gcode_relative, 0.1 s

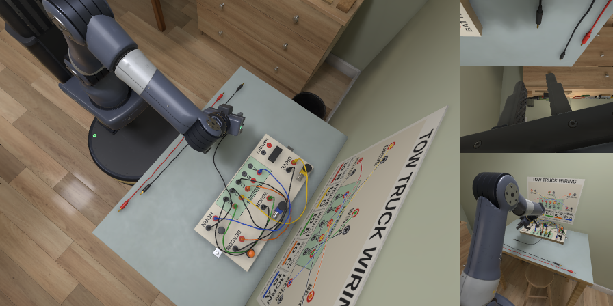R 549 143 150, -4 71 -70, -95 -24 -20, 28. Base. Camera 708 -175 831, -13 29 -95, 80 59 7

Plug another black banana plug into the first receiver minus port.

G91 G1 X-1.3 Y3.4 Z-19.6 A2.2 B3.1 C-2.9 S27.9
